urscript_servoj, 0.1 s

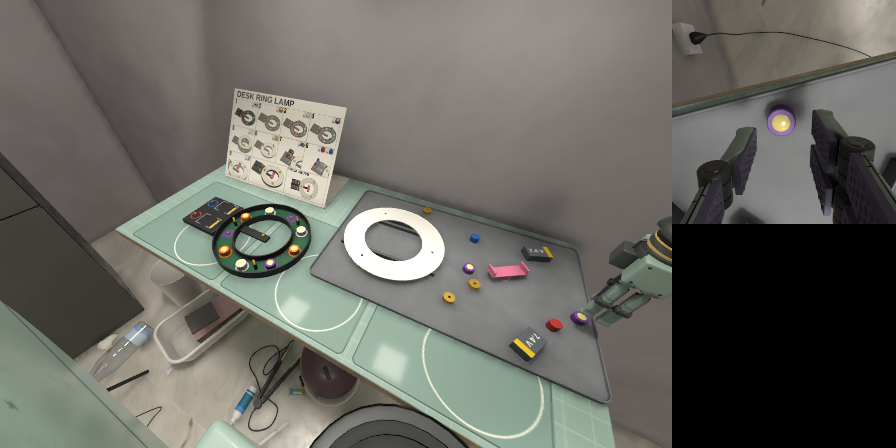R joints 77 97 -81 89 98 -99 -62, 694 -288 72, 0 1 -100, -97 24 1, 38. Torso joints 585. Base. Head 28 43. Camera 229 39 520, 64 35 -68, 47 -88 0
servoj([1.3388, 1.6988, -1.4077, 1.5540, 1.7061, -1.7364, -1.0869])
rq_move(174)
set_torso([0.585])
set_base([0.000, 0.000, 0.0000])
set_head([0.4947, 0.7503])

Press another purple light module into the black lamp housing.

servoj([1.3396, 1.6952, -1.4108, 1.5563, 1.6956, -1.7308, -1.0887])
